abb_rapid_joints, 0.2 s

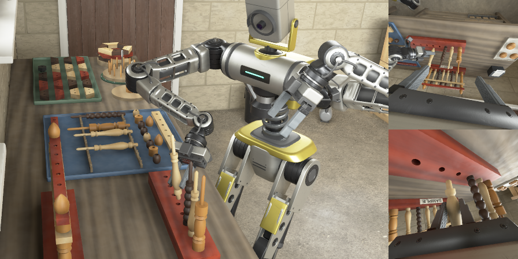R joints 80 22 -108 118 18 -76 102, 454 11 126, 75 23 -62, -25 97 6, 28. L joints -16 100 52 122 116 -81 4, 367 275 395, 41 -34 -85, 64 77 0, 110. Torso joints 395. Base. Camera 1392 913 918, -67 -61 -43, -69 72 6
T_ROB_R: MoveAbsJ [80.0,21.5,-108.0,117.8,17.5,-75.6,101.6], vmax, fine, tool0;
T_ROB_R: g_MoveTo 28.0;
T_ROB_L: MoveAbsJ [-16.4,100.2,51.6,121.8,116.4,-81.0,3.6], vmax, fine, tool0;
T_ROB_L: g_MoveTo 110.0;
Set_torso [395.3];
Set_base [0.0,0.0,0.0];

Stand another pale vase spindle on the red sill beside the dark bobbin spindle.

T_ROB_R: MoveAbsJ [77.1,15.3,-111.7,111.8,6.8,-76.2,103.4], vmax, fine, tool0;
T_ROB_R: g_MoveTo 1.4;
T_ROB_L: MoveAbsJ [-16.4,100.2,51.6,121.9,116.4,-81.0,3.6], vmax, fine, tool0;
Set_base [-0.2,0.0,0.0];
